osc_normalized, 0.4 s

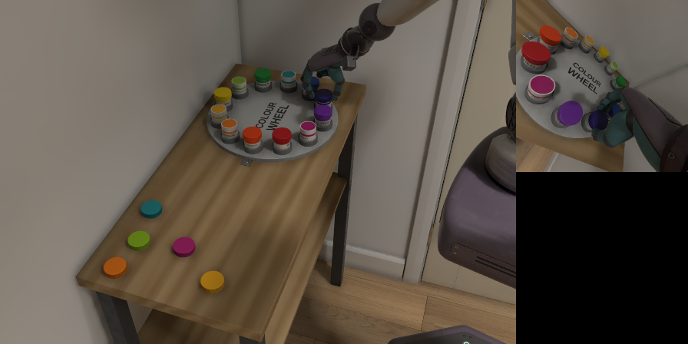R 559 -247 58, 1 -11 -99, 98 18 -1, 35, tips 14 22 124, 23 71 125, 6 72 125, -10 42 56, -22 42 51. Base. Camera 11 785 848, 44 -60 -66, -83 -56 -4

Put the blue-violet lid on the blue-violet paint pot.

[0.002, 0.000, -0.011, 0.090, 0.016, -0.008, 0.58, 0.000, 0.000, 0.000, 0.000, 0.000, 0.000, 0.000, 0.000, 0.000, 0.000, 0.000, 0.000, 0.000, 0.000, 0.000, 0.000, 0.000, 0.000]
